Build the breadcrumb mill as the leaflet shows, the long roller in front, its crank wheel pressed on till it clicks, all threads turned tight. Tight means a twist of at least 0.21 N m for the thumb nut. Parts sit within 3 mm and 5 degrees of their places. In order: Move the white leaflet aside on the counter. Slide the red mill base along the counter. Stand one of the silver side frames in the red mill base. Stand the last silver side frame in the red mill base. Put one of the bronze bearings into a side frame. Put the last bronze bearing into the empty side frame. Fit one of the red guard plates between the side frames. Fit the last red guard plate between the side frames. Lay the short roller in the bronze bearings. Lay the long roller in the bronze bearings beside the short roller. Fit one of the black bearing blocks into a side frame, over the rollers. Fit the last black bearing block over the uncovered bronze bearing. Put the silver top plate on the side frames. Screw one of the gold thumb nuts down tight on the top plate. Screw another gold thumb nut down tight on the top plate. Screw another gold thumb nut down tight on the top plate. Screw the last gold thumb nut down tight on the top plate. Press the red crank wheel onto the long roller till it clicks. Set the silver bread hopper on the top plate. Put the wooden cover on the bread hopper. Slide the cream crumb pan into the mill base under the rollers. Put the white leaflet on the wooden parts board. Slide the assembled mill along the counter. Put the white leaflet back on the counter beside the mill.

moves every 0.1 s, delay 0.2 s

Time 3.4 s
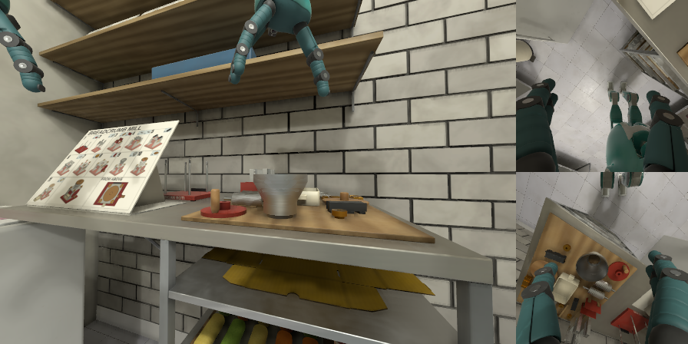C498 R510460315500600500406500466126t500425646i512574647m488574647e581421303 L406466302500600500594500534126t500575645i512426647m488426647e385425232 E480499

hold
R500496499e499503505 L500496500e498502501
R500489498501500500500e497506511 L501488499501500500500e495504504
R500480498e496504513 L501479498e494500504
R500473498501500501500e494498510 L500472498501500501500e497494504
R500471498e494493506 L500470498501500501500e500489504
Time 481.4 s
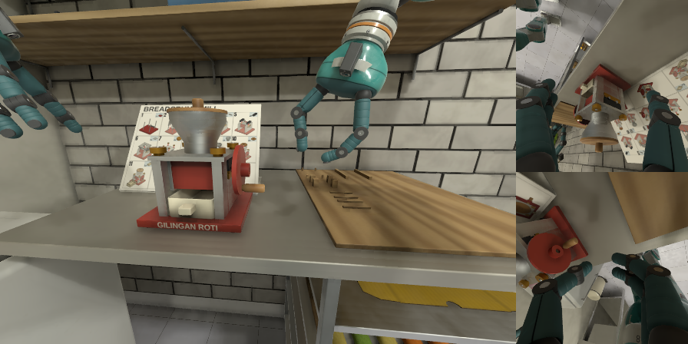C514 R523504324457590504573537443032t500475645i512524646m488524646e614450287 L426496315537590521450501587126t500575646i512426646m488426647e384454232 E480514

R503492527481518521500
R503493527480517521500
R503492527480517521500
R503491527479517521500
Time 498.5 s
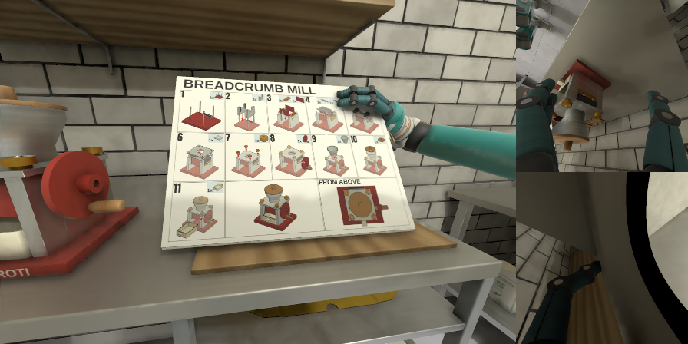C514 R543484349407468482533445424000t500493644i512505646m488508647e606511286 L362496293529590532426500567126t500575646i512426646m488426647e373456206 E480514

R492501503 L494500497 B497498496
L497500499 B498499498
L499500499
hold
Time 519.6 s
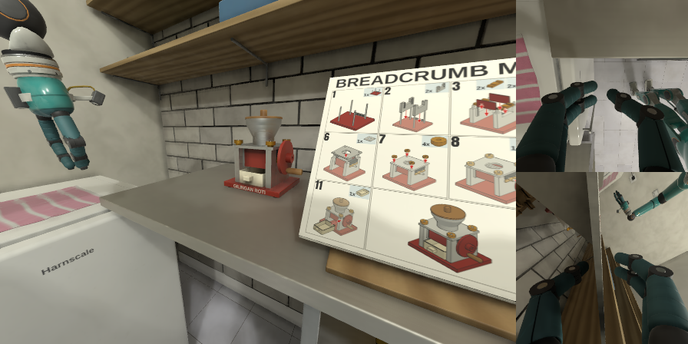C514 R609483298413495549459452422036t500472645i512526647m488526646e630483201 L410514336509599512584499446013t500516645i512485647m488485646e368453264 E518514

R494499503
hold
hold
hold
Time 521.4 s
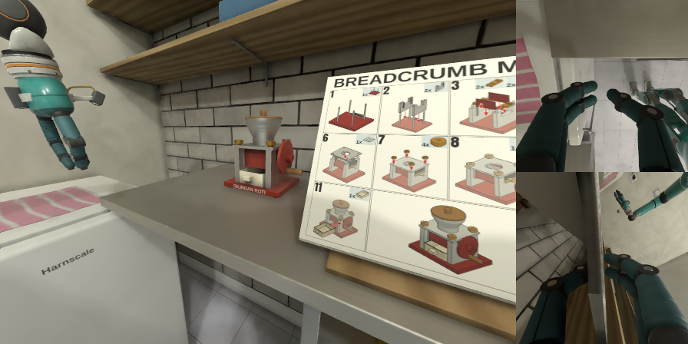C514 R606483299413495549459452422006t500486645i512509647m488509647e630483201 L410514336509599512584499446013t500516645i512485647m488485646e368453264 E518514

Rt500504501
Rt500501500i500499499m500499499
Rt500512494i500490495m500490495
Rt500523486i500481490m500481490
Rt500530480i500475486m500475486
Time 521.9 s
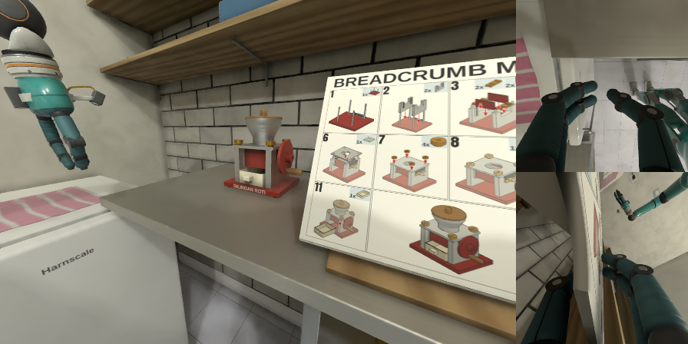C514 R606483299413495549459452422000t500491645i512505646m488505646e630483201 L410514336509599512584499446013t500516645i512485647m488485646e368453264 E518514

Ri500476486
R500499500500499502500i500476486m500476486
R500497501501497507500
R500495501501495512500
R500492501502494515500
R499487501502495515500
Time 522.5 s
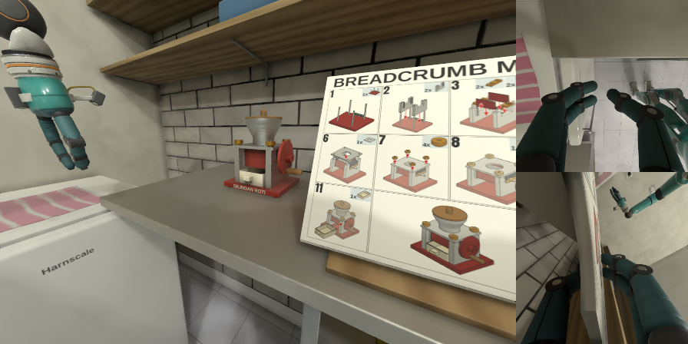C514 R606482299412484544469449420000t500491644i512504646m488506647e629486204 L410514336509599512584499446013t500516645i512485647m488485646e368453264 E518514

R498482501502496513500t500528482i500477487m500474485
R492475502501497508500
R483469503500499504500i500478488m500472483
R474471506500501501500
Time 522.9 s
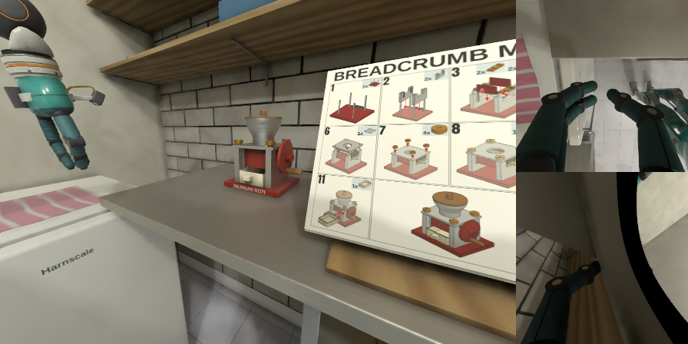C514 R603473300413471539481446418000t500492644i512504645m488507647e627489208 L410514336509599512584499446013t500516645i512485647m488485646e368453264 E518514

R467481510
R466490513
R470494512
R476496509
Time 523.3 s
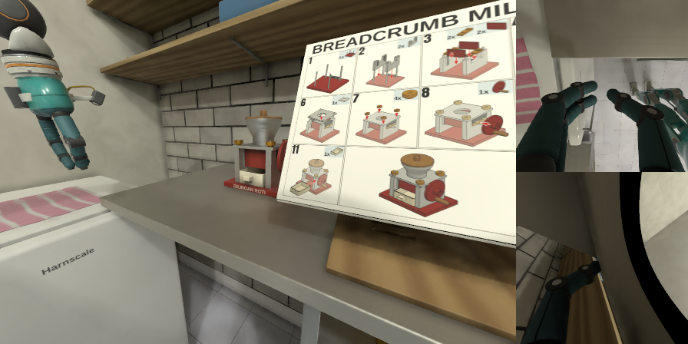C514 R590465304413471540480447418000t500492644i512504645m488507647e628486208 L410514336509599512584499446013t500516645i512485647m488485646e368453264 E518514

R482498506
R489499504
R495500502
hold
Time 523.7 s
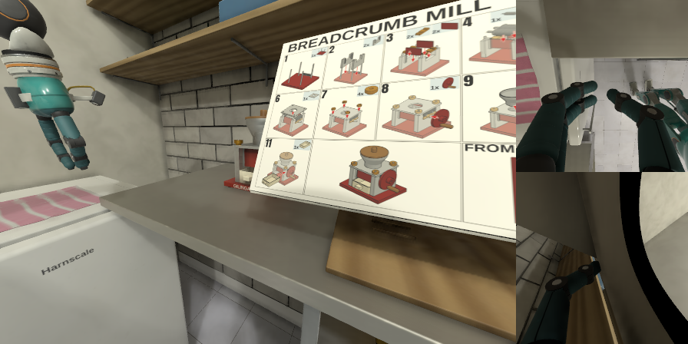C514 R584465307413471540480447418000t500492644i512504645m488507647e627487210 L410514336509599512584499446013t500516645i512485647m488485646e368453264 E518514

Ri500479489m500471482
hold
hold
R492500498500500502500e502497496
R482500496e502498494
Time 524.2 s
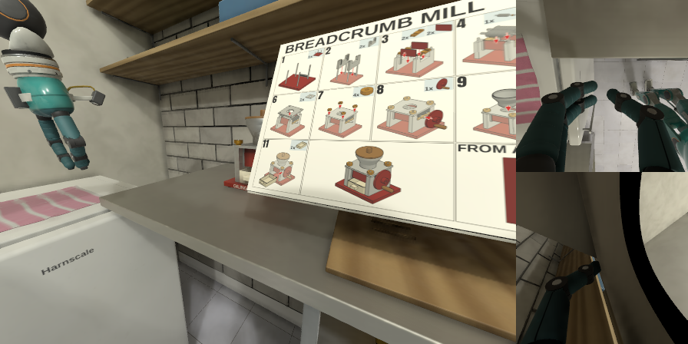C514 R583465307413471540480447418000t500492644i512504646m488507647e627487210 L410514336509599512584499446013t500516645i512485647m488485646e368453264 E518514

R473500495e501503494
R466500496500500501500e499506497
R459503501
R454502507
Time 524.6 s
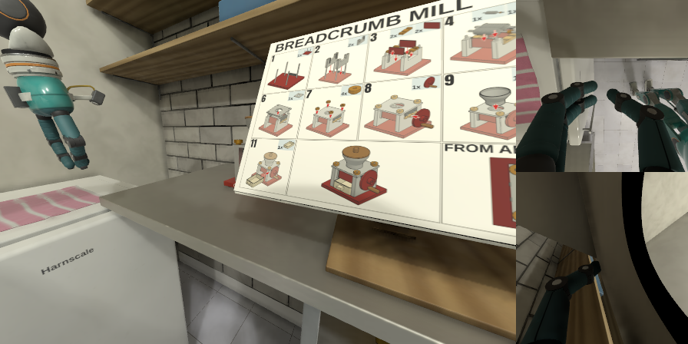C514 R573465306413471540480446418000t500492644i512504646m488507647e628487208 L410514336509599512584499446013t500516645i512485647m488485646e368453264 E518514

R452503515
R451503520t500527483m500471481
R451502523
R453502524
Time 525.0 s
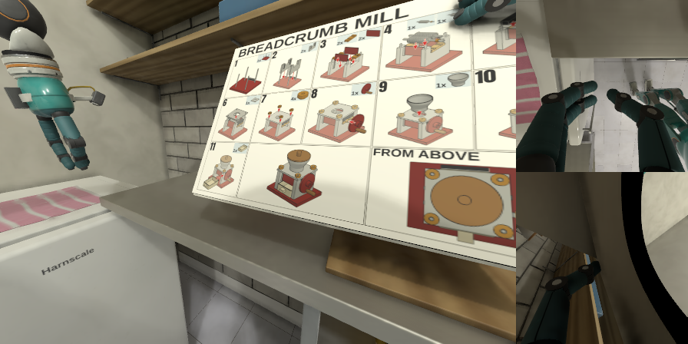C514 R552467311413471540480446418000t500492644i512504646m488507647e624492217 L410514336508599512584499446013t500516645i512485647m488485646e368453264 E518514

R453502526499500501500
R453502526
R453502526
R454502526
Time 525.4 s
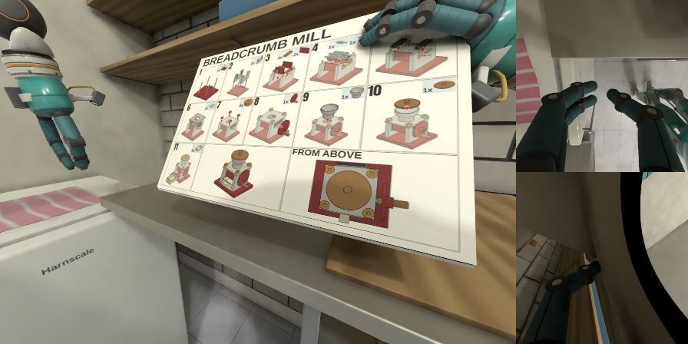C514 R532468322413471540481445419000t500492644i512504646m488506647e615495233 L410514336508599512584499446013t500516645i512485647m488485646e368453264 E518514

R454502526i500480489m500470480
R454502526
R453503526
R454504526
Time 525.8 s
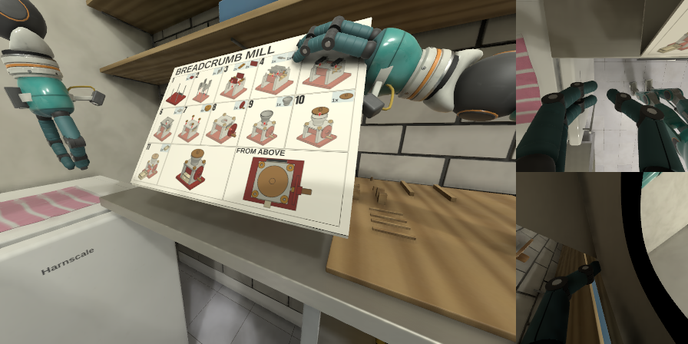C514 R515469333413470540481445419000t500492644i512504646m488506647e601497248 L410514336508599512584499446013t500516645i512485647m488485646e368453264 E518514

R456506525500501502500
R459508524
R467513521
R476516518
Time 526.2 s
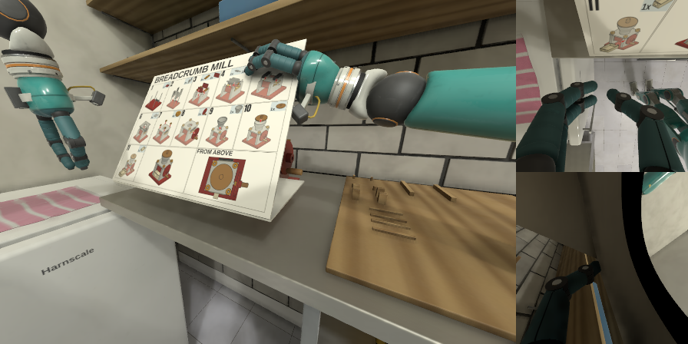C514 R494472345414470541481445419000t500492644i512504646m488506647e583498259 L410514336508599512584499446013t500516645i512485647m488485646e368453264 E518514

R486519513
R494518508
R498517503
R500515501i500480490m500469479
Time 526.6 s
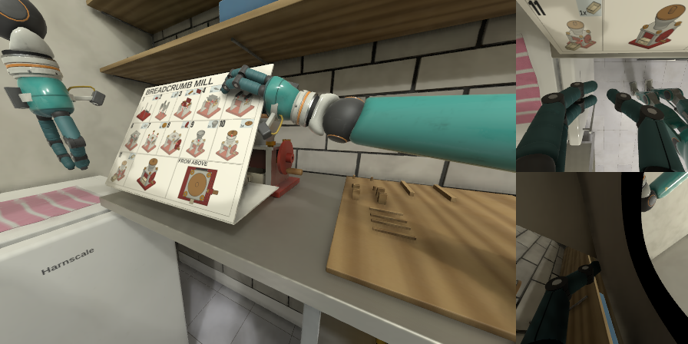C514 R487479351414470541481445419000t500492644i512504646m488506647e573501262 L410514336509599512584499446013t500516645i512485647m488485646e368453264 E518514

R500514499
R500512499
R500507500
hold
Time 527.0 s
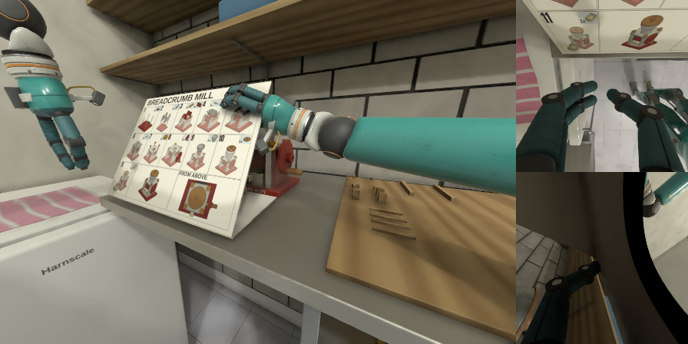C514 R486486351414470541481444419000t500492644i512504646m488506647e571504261 L410514336509599512584499446013t500516645i512485647m488485646e368453264 E518514

hold
hold
R500501499
R500502499
R500503500
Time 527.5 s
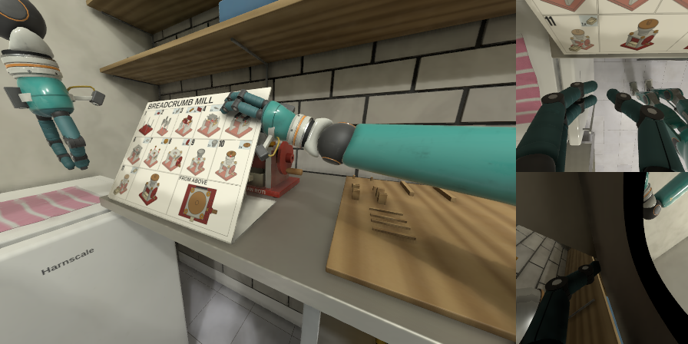C514 R486487352414470541481444419000t500492644i512504646m488506647e571505261 L410514336509599512584499446013t500516645i512485647m488485646e368453264 E518514

R500503500
hold
Rt500526484m500468478
hold
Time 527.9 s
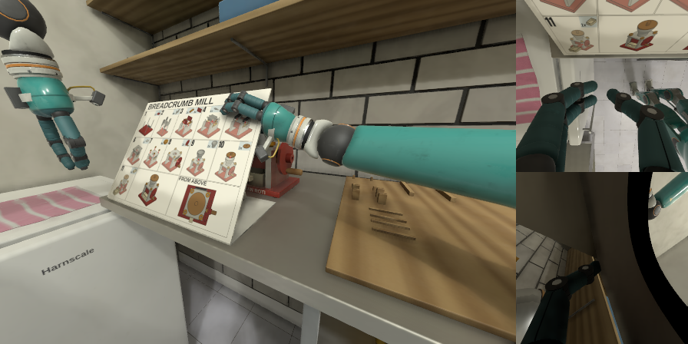C514 R486487352414470541481444419000t500492644i512504646m488506647e570505261 L410514336509599512584499446013t500516645i512485647m488485646e368453264 E518514

hold
R500500500
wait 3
R500500500
hold
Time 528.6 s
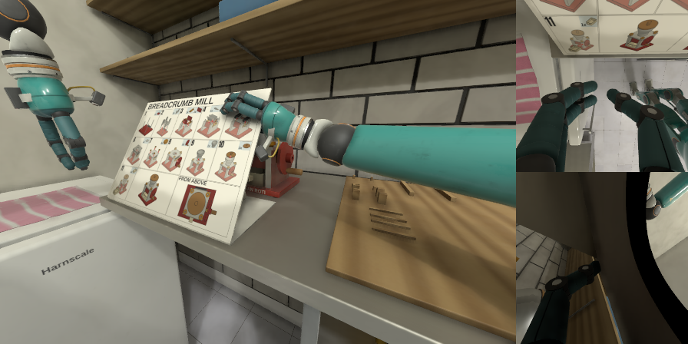C514 R486487352414470541481444419000t500492644i512504646m488506647e571505261 L410514336509599512584499446013t500516645i512485647m488485646e368453264 E518514

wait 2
R500500500500500500500t500519490i500486494m500476486 Lt500505500i500495500m500495500
R500502500t500506498i500496499m500492497 Lt500514500i500486500m500486500
R500503500t500499500i500501500m500501500 Lt500521500i500478500m500478500
R500503500t500498500i500502500m500502500 Lt500526500i500474500m500474500
Rt500497499i500503499m500503499 Lt500527500i500472500m500472500
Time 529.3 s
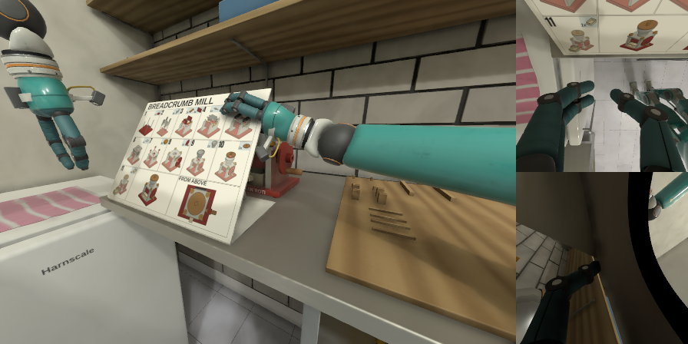C514 R487487352414470541481444419000t500490645i512506647m488508648e571505261 L410514336509599512584499446044t500531646i512470647m488470647e368453264 E518514

Rt500496500i500504499m500504499 Lt500524500i500476500m500476500
Rt500485501i500516500m500515499
Rt500478501i500523500m500525498
Rt500473501i500528500m500531497
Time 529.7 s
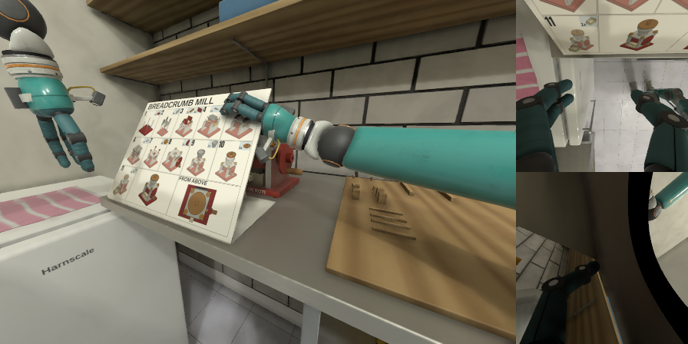C514 R487488351414470541481444419010t500485645i512511646m488513647e571505261 L410514336509599512584499446095t500557646i512445647m488445647e368453264 E518514

R500500500t500472500i500529500m500540494
Rt500472500i500529500m500544492
Rt500479500i500523500m500539492
Rt500489500m500527494
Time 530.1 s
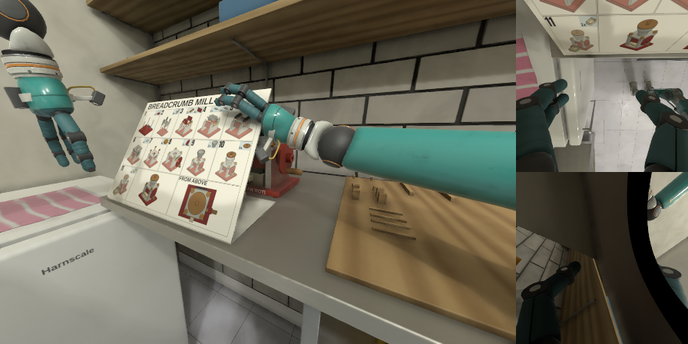C514 R487488351414470541481444419081t500451646i512544647m488556643e571505261 L410514336509599512584499446099t500559646i512443647m488443647e368453264 E518514

Rm500513497
Ri500502500m500502501
Rm500495504
Rm500490506
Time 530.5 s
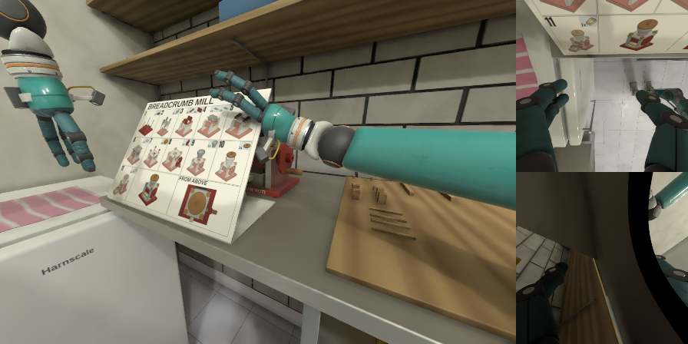C514 R487488351414470541481444419111t500441646i512558647m488581638e570505261 L410514336509599512584499446099t500559646i512443647m488443647e368453264 E518514

R501500499m500486506
R502500499m500486505
R505500498m500487504
R507500496m500491502
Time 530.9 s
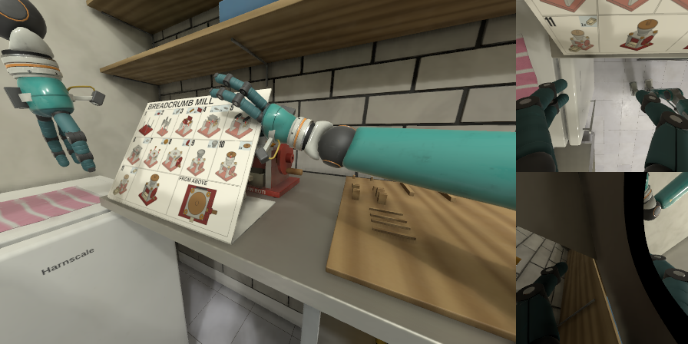C514 R487488351414470541481444419105t500440646i512558647m488568645e571506261 L410514336509599512584499446099t500559646i512443647m488443647e368453264 E518514

R509500495m500494501
R510499495
R514494498
R518487500
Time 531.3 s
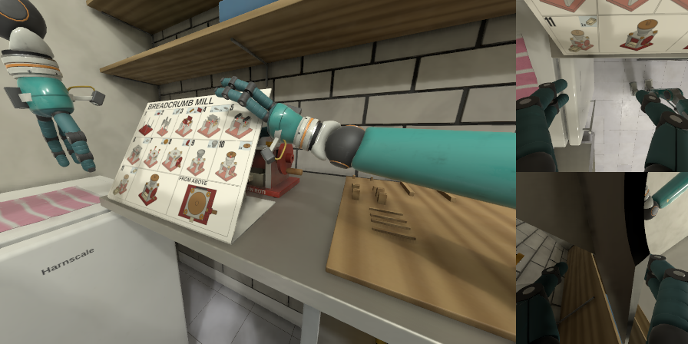C514 R491488349414470541481444419101t500441646i512558647m488559647e575506259 L410514336509599512584499446099t500559646i512443647m488443647e368453264 E518514

R525480501
R530476499
R537474492
R541475483
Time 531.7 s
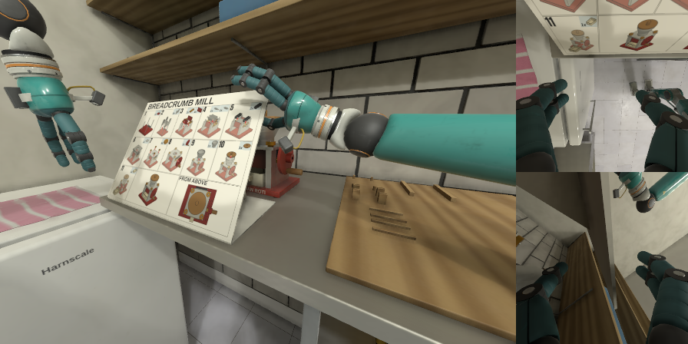C514 R503478349414470541481444419101t500441646i512558647m488558647e583502258 L410514336509599512584499446099t500559646i512443647m488443647e368453264 E518514

R541482472
R539487464
R536492459
R532495456499499501500
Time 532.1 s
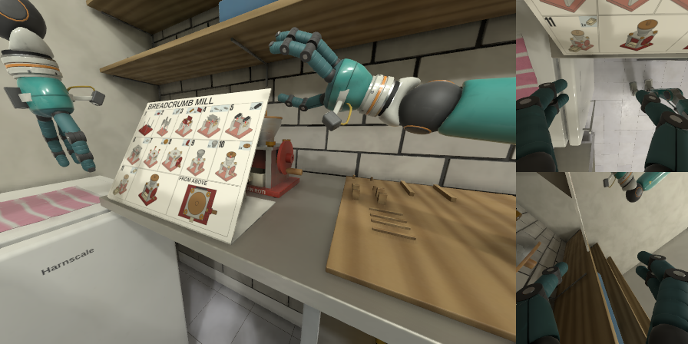C514 R518472338414470541480445419101t500441646i512558647m488558647e601498247 L410514336509599512584499446099t500559646i512443647m488443647e368453264 E518514

R530498456
R527500458
R523500464
R518500471
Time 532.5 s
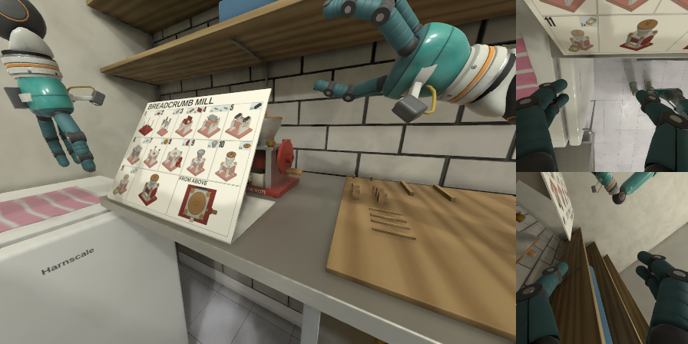C514 R532470317414470541481444420101t500441646i512558647m488558647e615499230 L410514336509599512584499446099t500559646i512443647m488443647e368453264 E518514

R513500479
R509501486
hold
R501500498
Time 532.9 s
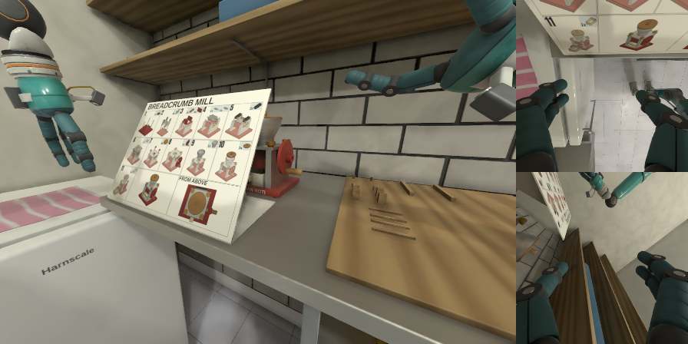C514 R537471309414470541481444420101t500441646i512558647m488558647e621499220 L410514336509599512584499446099t500559646i512443647m488443647e368453264 E518514

R500500500
hold
hold
hold
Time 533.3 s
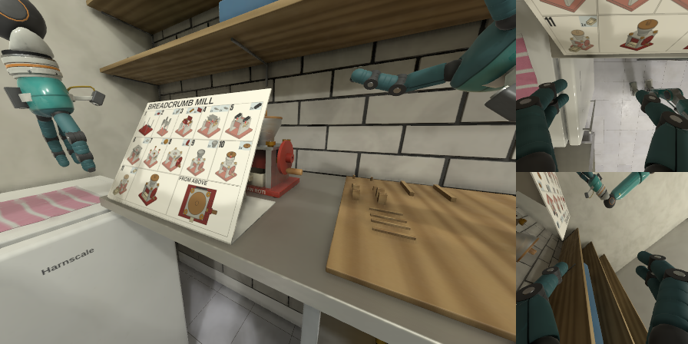C514 R537471309414470541481444419101t500441646i512558647m488558647e621499219 L410514336509599512584499446099t500559646i512443647m488443647e368453264 E518514

hold
hold
hold
hold
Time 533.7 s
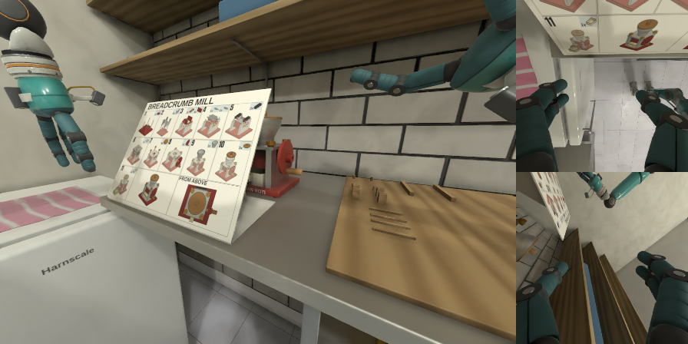C514 R537471309414470541481444419101t500441646i512558647m488558647e621499219 L410514336509599512584499446099t500559646i512443647m488443647e368453264 E518514

done
